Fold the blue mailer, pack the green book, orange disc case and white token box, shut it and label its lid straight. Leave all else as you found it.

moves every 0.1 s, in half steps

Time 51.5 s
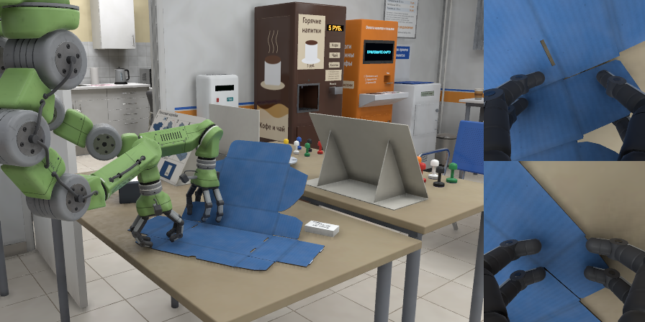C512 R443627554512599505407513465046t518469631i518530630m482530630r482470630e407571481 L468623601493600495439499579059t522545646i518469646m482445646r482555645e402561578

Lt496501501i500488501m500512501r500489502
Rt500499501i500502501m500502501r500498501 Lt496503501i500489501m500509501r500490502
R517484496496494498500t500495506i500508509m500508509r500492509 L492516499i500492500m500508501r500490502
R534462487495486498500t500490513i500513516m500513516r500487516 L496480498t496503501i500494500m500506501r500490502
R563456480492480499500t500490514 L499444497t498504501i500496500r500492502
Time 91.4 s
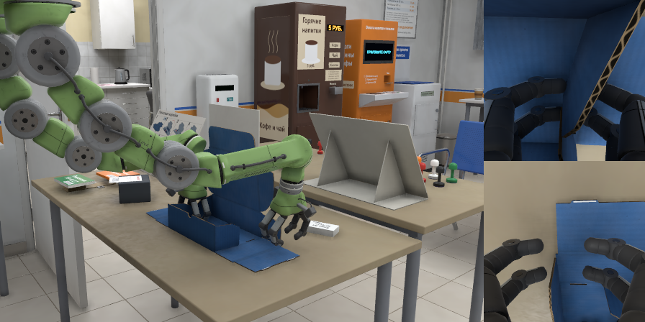C512 R527621546491598518422504438042t519471631i518529631m482529631r482471631e462559504 L461630598501600500437501578000t519510628i518494628m482493628r482507628e388568573

R458504545499500497500
R433510508497500497500
R422510473493500495500
R414514482490500493500
R413516510486500492500
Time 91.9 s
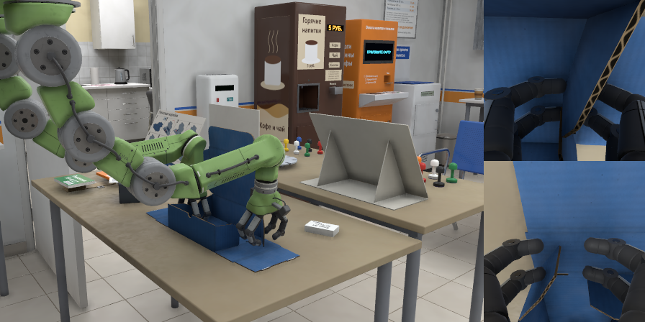C512 R510622547496599514422506438042t519471631i518529631m482529631r482470631e446570502 L461630598501600501437500578000t519510628i518494628m482493628r482507628e388568573

R421520520484500497500r500502500
R434522521486500503500
R452520536491500505500
R461520550
R468512558498500499500r500501500
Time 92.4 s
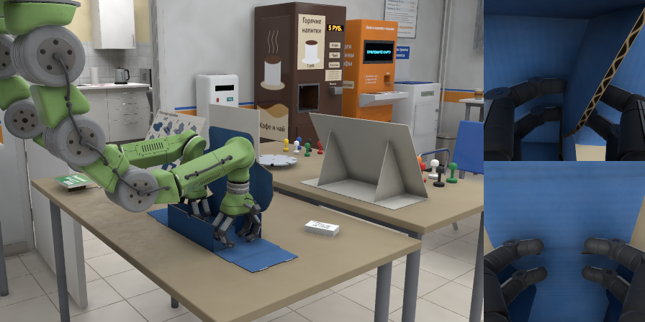C512 R494627555496600505421500438042t519471631i518529631m482528631r482472631e437574505 L461630598501600501438500578000t518510628i518494628m482493628r482507628e388568573

R472506553
R483504534m500501500
R499502506
R526496470r500499500
R547490442m500501500
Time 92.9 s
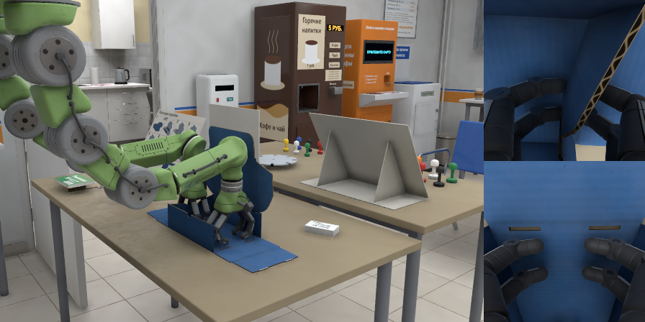C512 R492627560497600504422500438042t519471631i518529631m482528631r482472631e437573507 L461630598502600500438501578000t518510628i518494628m482493628r482507628e388568573

R547480442m500501500
R539472451
R535468459
R533468460499506502500
R528470466498540504500
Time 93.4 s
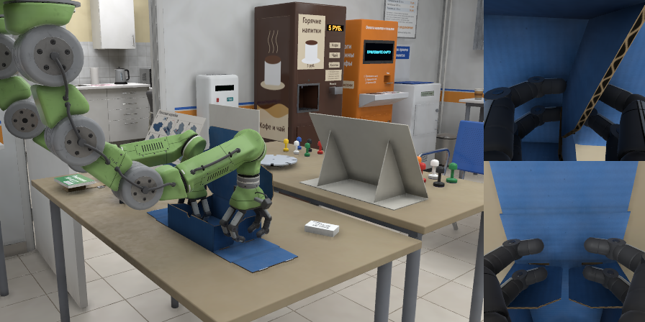C512 R503620546497600505420500439042t519471631i518529631m482529631r482472631e441571503 L461630598502600500438501578000t518510628i518494628m482493628r482507628e388568573

R524472469500574504500t500502500i500498500m500498500r500501500
R528470466499590506500t500503499i500496499m500496499r500504499
R535468459499594506500t500501500i500498500m500498500r500501500
R545476456499594506500t500502499i500497499m500497499r500503499
R553492460500592509500t500499500i500501500m500501500r500499500
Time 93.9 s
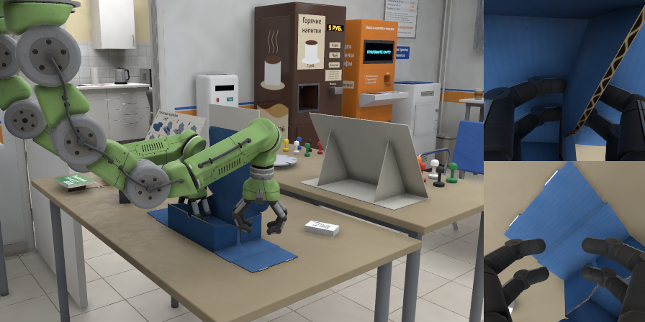C512 R511612535497600508401496516037t519473631i518526630m482526630r482474630e446570499 L461630598502600500438501578000t518510628i518494628m482493628r482507628e388568573

R552514466500592511500m500501500
R545536472500592511500
R531554479500592509500
R519560486500588509500
R510554493501570507500t500501500
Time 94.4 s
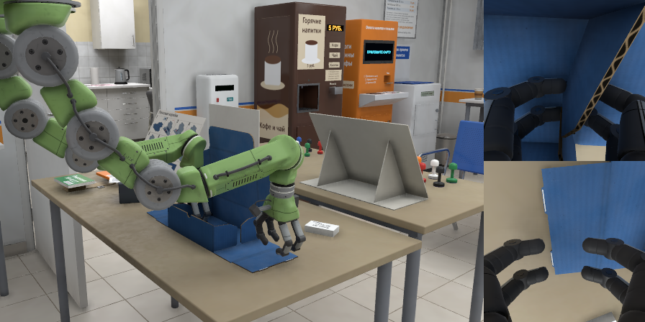C512 R522622528495599512449487585039t519472631i518527630m482527630r482473630e453569496 L461630598502600500438501578000t518510628i518494628m482493628r482507628e388568573

R503540497500546504500
R503522499499524502500
hold
hold
hold
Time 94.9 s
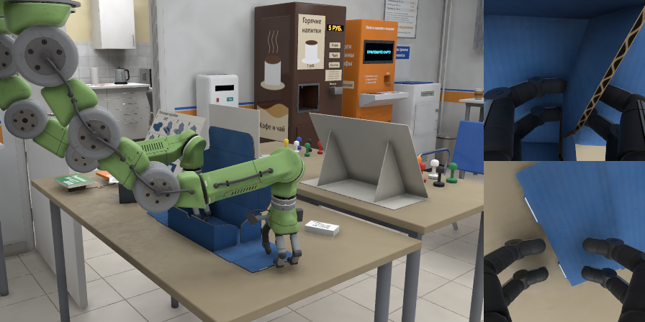C512 R522627527496599513469486594038t519473630i518527630m482527630r482473630e452570495 L461630598501600500438501578000t518510628i518494628m482493628r482507628e388568573

hold
hold
R498500499
hold
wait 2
R500512500 Lt500490496i500513493m500515492r500486492
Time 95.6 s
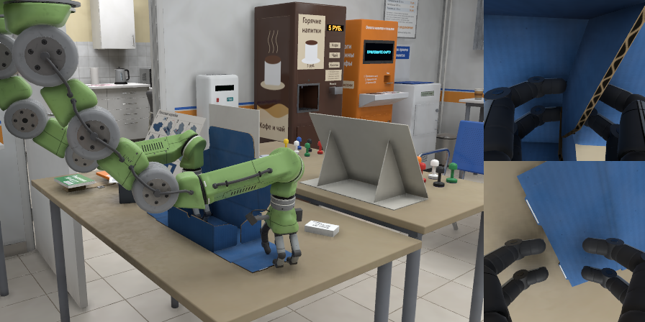C512 R522627527496599513469486594038t519473630i518527630m482527630r482473630e452571495 L461630598501600500438501578000t518510628i518494628m482493628r482507628e388568573

R499522497500502500500 Lt500484491i500522485m500524484r500477484
Lt500480488i500526480m500528479r500473479
R499504502
R495504507t500499501 L495526498i500526480
R492504509r500500501
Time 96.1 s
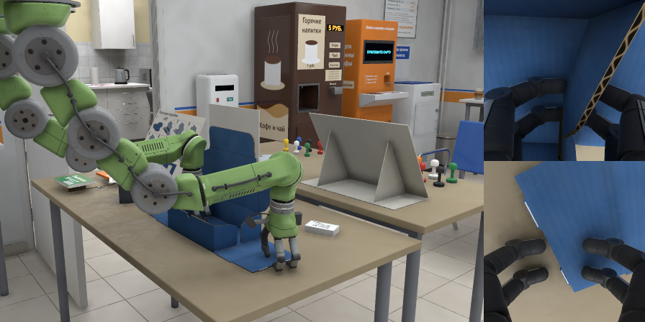C512 R522629527496599513470486594037t519474630i518527630m482527630r482473630e451571495 L461630598501600500438501578000t519510627i518495627m482494628r482506627e388568573

R492502509t500499501
R493504510r500500501
hold
R496504505501498503500
R494502504501494512500t500503500
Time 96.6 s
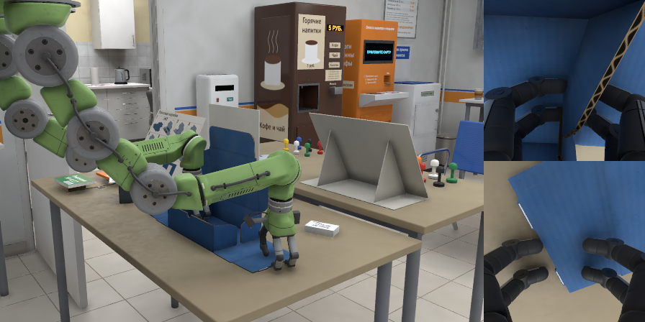C512 R521629528496599513469486594040t518471631i518527630m482527630r482473631e451571496 L461630598501600500438501578000t519510627i518495627m482494628r482506627e388568573

R494498504501490522500
R496494505501488529500t500504500
R493492506499486532500t500505499
R490490507496478533500
R488490508495466533500t500506498
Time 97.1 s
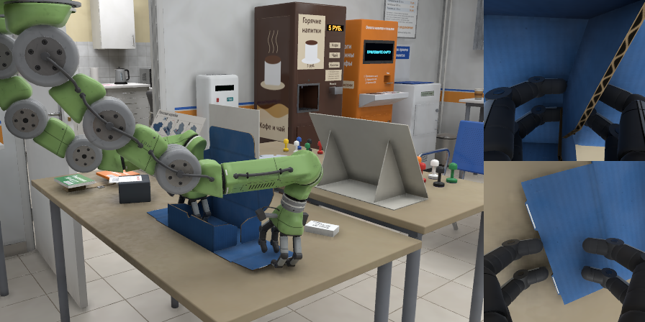C512 R519627528473596511462479590041t518470632i518527630m482527630r482473631e465559499 L461630598501600500438501578000t519510627i518495627m482494628r482506627e388568573

R481492505493442521500t500506498
R474496500496420509500t500507498
R474502495499410502500
R479498493503412499500r500501499
R475470493508440497500
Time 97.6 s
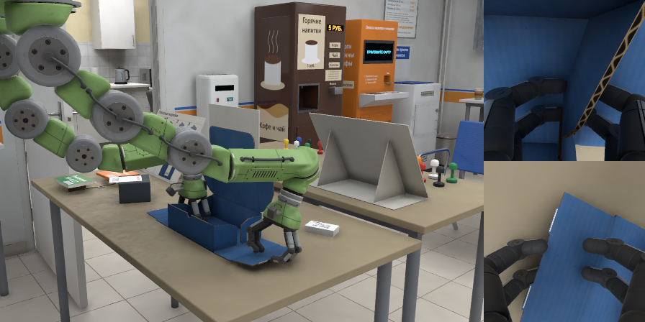C512 R514626526465592482413476544035t518476630i518527630m482527630r482472631e467553507 L461630598501600500438501578000t519510627i518495627m482494628r482506627e388568573

R466440498516470494500t500501499
R452432505525482489500
R444432508531482485500t500497500i500502500m500502500r500501499
R436434511533476484500t500494501i500503500m500503500r500499499
R432438516533466484500t500495501i500501500m500501500r500500499e410492461 Le499508497
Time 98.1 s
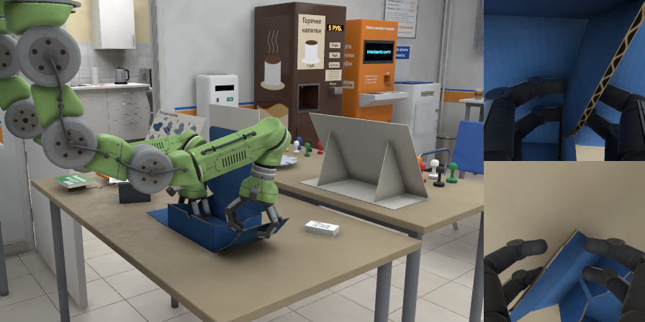C512 R502608527481598498403481517038t518474630i518528630m482529630r482471631e445561498 L461630598501600500438501578000t519510627i518495627m482494628r482506627e388568573

R431446522532444488500t500493503i500505502m500504502r500496501e418472468 Le497510497
R435452528527422488500t500498500i500501500m500501500r500500499
R446466540523408488500t500495503i500505503m500504503r500496503
R458480551521400487500t500497502i500503502m500503502
R474498554518396488500r500497503
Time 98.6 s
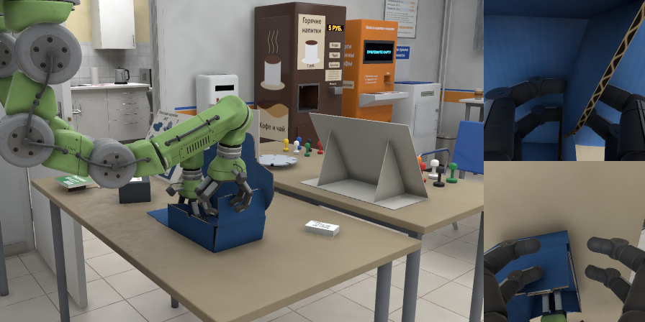C512 R486597537489599512417498444050t518467633i518533633m482533633r482465633e429556493 L461630598501600500438501578000t519510628i518495627m482494628r482506627e388568573

R490512548516394489500
R502524545516396489500
R511532544516400488500
R519536546515402487500r500501500
R524538545512402483500r500499500
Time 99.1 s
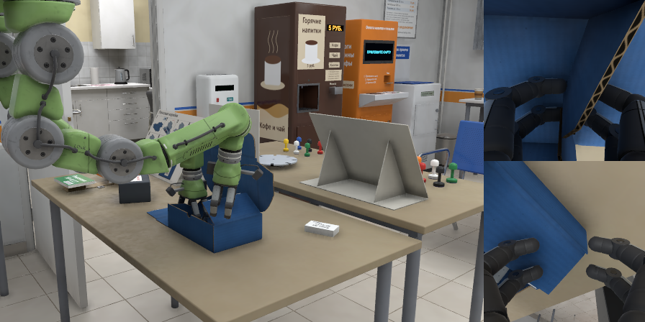C512 R486603549487598514501515401052t518466634i518534633m482533633r482467633e432555498 L461630598501600500438501578000t519510628i518495627m482494628r482506627e388569573

R523538538508406482500r500499500
R518534530504412480500r500498501
R514534519501442478500
R508536512498478480500t500500499i500499498m500499498r500501498
R506540507494498478500t500504498i500494498m500494498r500507498
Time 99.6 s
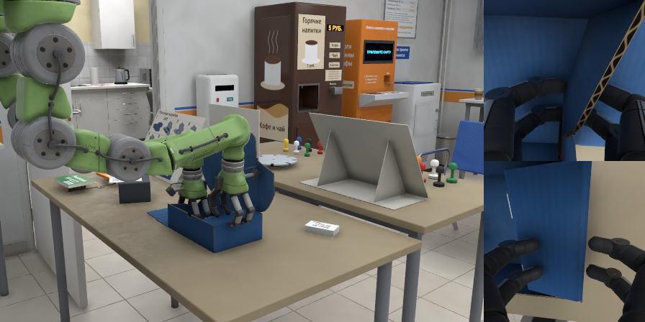C512 R491612556496599510562511422051t518466633i518534633m482533633r482466633e434556502 L461630598501600500438501578000t519510627i518495627m482494628r482506627e388568573

R509542504492504474500t500510496i500485495m500485495r500515495
R514538504497504477500t500516494i500477491m500477491r500523492
R514534504505502483500t500514495i500478491m500478491r500522492 Lt500483491i500523484m500524483r500477484
R511532505511502485500t500498502i500500502m500501502r500498502e477502479 L496514498t500493496i500511494m500511494r500489494e497508497
R508534508513502486500t500495503i500504504m500504504r500495504 L499498497t500501500i500501500m500501500r500499500
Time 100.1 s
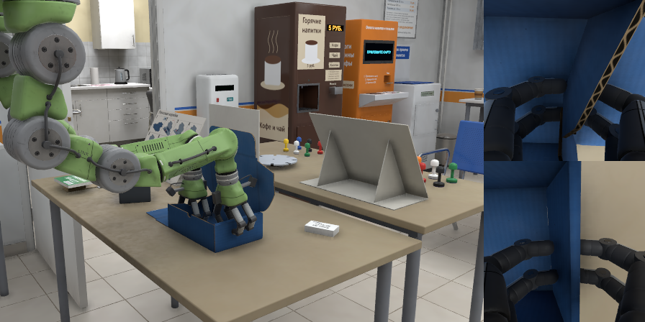C512 R495621556515598511562500421022t518482628i518519627m482520627r482485626e428561499 L461630598501600500438501578000t519510628i518495628m482494628r482507628e388569573

R508530508513502486500t500495503m500505504r500490505 L497492501i500499500m500499500r500499500
R508520501511500485500r500497502 L496490505t500502499i500498499r500500499
R506512496511500485500t500502500i500498500m500498500r500502500 L494488504t500502499i500497500m500499499r500501499
R507510494510502487500t500506498i500491497m500492497r500510497 L493490501t500505500i500495500m500496499r500504499
R504508495508502491500t500512495i500482492m500483492r500519492 L496496500t500510502i500487502m500486501r500513501
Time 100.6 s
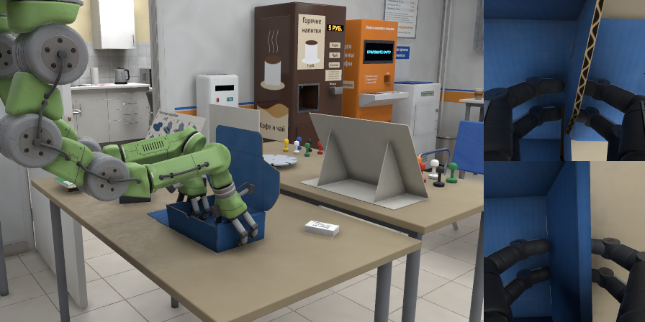C512 R498626558526595520562500421030t518478630i518524631m482524631r482476631e422565494 L461628600500600500437500578004t519513627i518492628m482491629r482509628e388569573

R503506497505500493500t500515492i500477487m500477487r500523487 Lt500509502i500486502m500486501r500515501
R503502497t500513492i500479486m500479487r500523485 Lt500506502i500489502m500490502r500511502
R502498496t500511494i500483489m500483490r500519487
R500498496i500484491m500484492 Lr500501501
R501498494
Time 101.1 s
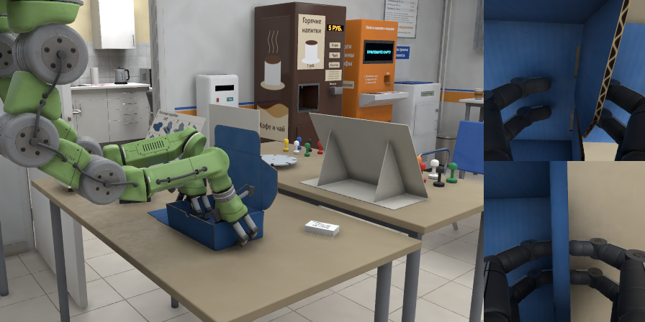C512 R499627557529593523561500421006t518489626i518511625m482511624r482489626e421566493 L461628600500600500437500578029t519523630i518478630m482478630r482523630e388569573

Ri500483489m500484491
Rt500509493m500484490
Rr500519486
hold
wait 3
R496498498 L496498500
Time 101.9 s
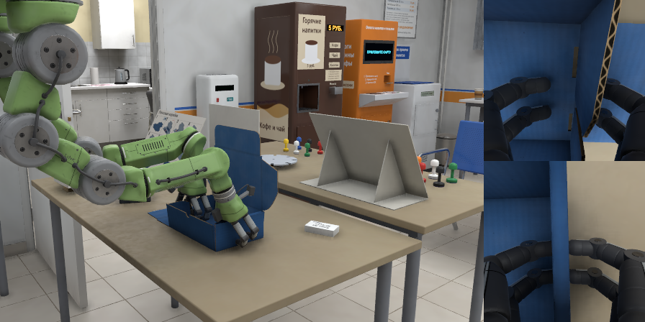C512 R499627556529593523561500421005t518489626i518510626m482511625r482489627e421566493 L461628600500600500437500578029t519523630i518478630m482478630r482523630e388569573

R496496498 L494496499
hold
L498498499
hold
Ri500484489r500518486 L498500499
Rt500506495i500488492m500489494r500514490 L498512499
